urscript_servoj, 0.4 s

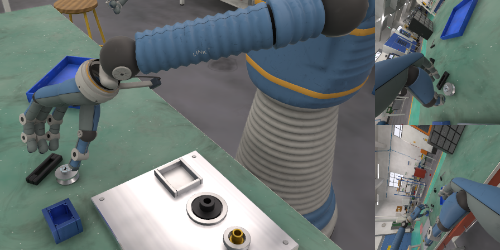R joints 150 38 -48 127 86 -78 -62, 487 -446 256, 36 93 4, 85 -31 -43, 154, tips 26 -17 196, 37 167 198, 7 168 200, -22 168 194. L joints 91 16 72 49 -58 -35 -61, 956 76 66, 38 7 -92, -29 96 -5, 68, tips 26 -27 198, 37 -122 200, 7 -122 200, -22 -123 193. Torso joints 289. Camera 1078 784 628, -45 -67 -59, -83 56 1
servoj([2.6239, 0.6603, -0.8312, 2.2176, 1.5014, -1.3581, -1.0843]) # right
rq_move(0) # right
set_thumb([0.026, -0.017, 0.196]) # right
set_index([0.037, 0.167, 0.198]) # right
set_middle([0.007, 0.168, 0.200]) # right
set_ring([-0.022, 0.168, 0.194]) # right
servoj([1.5946, 0.2861, 1.2565, 0.8590, -1.0082, -0.6104, -1.0614]) # left
rq_move(141) # left
set_thumb([0.026, -0.027, 0.198]) # left
set_index([0.037, -0.122, 0.200]) # left
set_middle([0.007, -0.122, 0.200]) # left
set_ring([-0.022, -0.123, 0.193]) # left
set_torso([0.289])

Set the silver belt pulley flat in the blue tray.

servoj([2.6236, 0.6619, -0.8311, 2.2169, 1.5007, -1.3590, -1.0842]) # right
servoj([1.4877, 0.2277, 1.4173, 0.6451, -0.8994, -0.7908, -1.4646]) # left
rq_move(142) # left
